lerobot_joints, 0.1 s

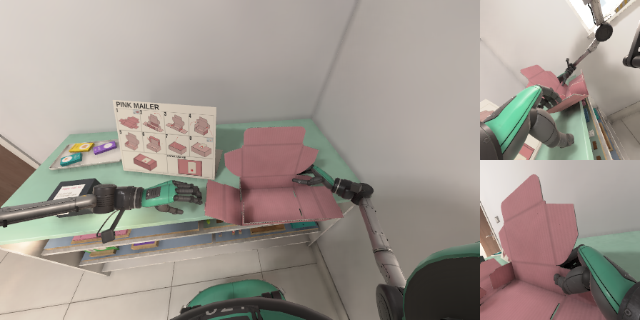R joints 5 20 21 75 102 -71 -40, 468 -290 53, 14 87 -47, 93 4 36, 4, tips 16 44 122, 22 63 127, 4 64 125, -12 65 121, -28 67 109. L joints 88 62 -126 102 7 40 49, 387 113 86, 5 -56 -82, -7 82 -57, 70, tips 15 -4 125, 21 -89 125, 4 -89 125, -12 -90 122, -27 -91 108. Torso joints 279. Base. Head -8 42. Camera 121 -11 573, 67 -10 -73, -14 -99 1
{"right_j1.pos": 4.6, "right_j2.pos": 19.6, "right_j3.pos": 21.0, "right_j4.pos": 74.9, "right_j5.pos": 101.8, "right_j6.pos": -70.8, "right_j7.pos": -40.4, "right_grip.pos": 5, "right_thumb_x.pos": 15.9, "right_thumb_y.pos": 43.9, "right_thumb_z.pos": 122.3, "right_index_x.pos": 21.6, "right_index_y.pos": 62.5, "right_index_z.pos": 126.7, "right_middle_x.pos": 4.0, "right_middle_y.pos": 64.1, "right_middle_z.pos": 125.3, "right_ring_x.pos": -12.4, "right_ring_y.pos": 64.8, "right_ring_z.pos": 121.2, "right_little_x.pos": -27.5, "right_little_y.pos": 66.9, "right_little_z.pos": 109.2, "left_j1.pos": 88.2, "left_j2.pos": 61.9, "left_j3.pos": -125.7, "left_j4.pos": 101.5, "left_j5.pos": 6.7, "left_j6.pos": 39.7, "left_j7.pos": 48.9, "left_grip.pos": 73, "left_thumb_x.pos": 14.8, "left_thumb_y.pos": -4.0, "left_thumb_z.pos": 124.6, "left_index_x.pos": 20.8, "left_index_y.pos": -89.3, "left_index_z.pos": 125.5, "left_middle_x.pos": 4.2, "left_middle_y.pos": -89.4, "left_middle_z.pos": 124.9, "left_ring_x.pos": -12.4, "left_ring_y.pos": -89.7, "left_ring_z.pos": 121.8, "left_little_x.pos": -27.5, "left_little_y.pos": -91.5, "left_little_z.pos": 108.4, "t1.pos": 279.2, "forward.pos": 0.0, "left.pos": 0.0, "turn_left.pos": 0.0, "pan.pos": -8.0, "tilt.pos": 42.0}

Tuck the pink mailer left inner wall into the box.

{"right_j1.pos": 4.7, "right_j2.pos": 19.6, "right_j3.pos": 21.0, "right_j4.pos": 74.6, "right_j5.pos": 101.8, "right_j6.pos": -70.9, "right_j7.pos": -40.7, "right_grip.pos": 0, "right_thumb_x.pos": 14.3, "right_thumb_y.pos": 50.1, "right_thumb_z.pos": 119.7, "right_index_x.pos": 21.4, "right_index_y.pos": 57.1, "right_index_z.pos": 125.3, "right_middle_x.pos": 4.0, "right_middle_y.pos": 64.8, "right_middle_z.pos": 125.1, "right_ring_x.pos": -12.4, "right_ring_y.pos": 64.4, "right_ring_z.pos": 122.1, "right_little_x.pos": -27.5, "right_little_y.pos": 66.8, "right_little_z.pos": 109.2, "left_j1.pos": 84.6, "left_j2.pos": 60.4, "left_j3.pos": -124.6, "left_j4.pos": 102.6, "left_j5.pos": 7.5, "left_j6.pos": 34.7, "left_j7.pos": 46.9, "left_grip.pos": 73, "left_thumb_x.pos": 14.9, "left_thumb_y.pos": -4.8, "left_thumb_z.pos": 124.9, "left_index_x.pos": 20.8, "left_index_y.pos": -89.4, "left_index_z.pos": 125.5, "left_middle_x.pos": 4.2, "left_middle_y.pos": -89.1, "left_middle_z.pos": 124.9, "left_ring_x.pos": -12.4, "left_ring_y.pos": -89.9, "left_ring_z.pos": 121.8, "left_little_x.pos": -27.5, "left_little_y.pos": -91.5, "left_little_z.pos": 108.6, "t1.pos": 279.4, "forward.pos": -0.1, "left.pos": 0.0, "turn_left.pos": 0.0, "pan.pos": -8.0, "tilt.pos": 41.9}
